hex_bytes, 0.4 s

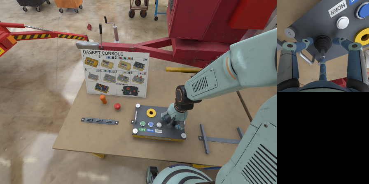R 186 610 241, 0 100 0, -42 0 91, 60, tips 0 -38 147, 32 19 146, -33 19 147. Base. Camera 701, 0 82 57, 100 0 0

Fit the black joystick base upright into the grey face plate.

7F88057E480080080097E8008218007ED7EE8008247F1801800800800
